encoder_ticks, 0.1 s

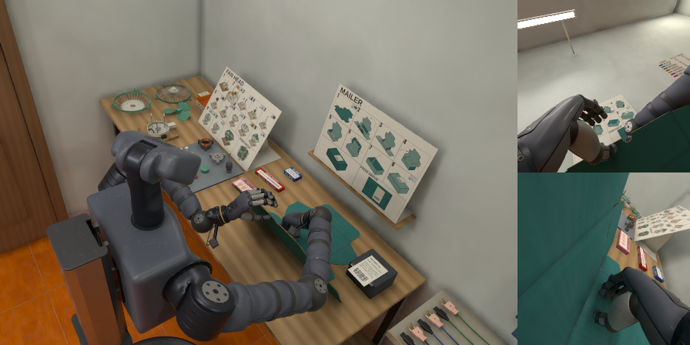R joints 64 10 -72 58 90 -62 -53, 583 46 18, 0 -1 -100, 0 100 -1, 26, tips 15 26 124, 21 67 125, 4 69 125, -12 71 122, -28 73 109. L joints 50 48 -94 131 -73 -65 110, 461 40 229, 86 -45 -23, -20 11 -97, 48, tips 14 -15 125, 21 -78 125, 4 -77 125, -12 -78 122, -28 -80 109. Torso joints 676. Base. Camera -190 -647 1211, 49 57 -66, 81 -58 9
2777,2162,1228,2713,3071,1338,1449,26,15,26,124,21,67,125,4,69,125,-12,71,122,-28,73,109,2613,2593,977,3541,1219,1303,3297,48,14,-15,125,21,-78,125,4,-77,125,-12,-78,122,-28,-80,109,676,0,0,2048

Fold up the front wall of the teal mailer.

2776,2161,1228,2713,3069,1340,1449,30,15,25,124,21,68,125,4,70,126,-12,71,122,-28,73,109,2613,2593,977,3540,1218,1304,3298,47,14,-16,125,21,-78,125,4,-77,125,-12,-78,122,-28,-80,109,676,0,0,2048
